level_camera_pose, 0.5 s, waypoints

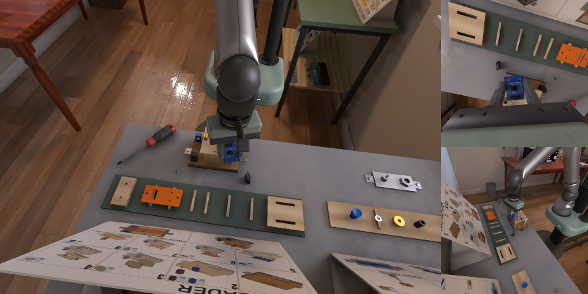R 40 487 342, 0 100 0, -98 0 -20, 39. Camera 1359, 2 80 59, 100 -3 0
R510622335500600500402500480039

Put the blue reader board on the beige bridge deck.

R507618346500600500446500416000
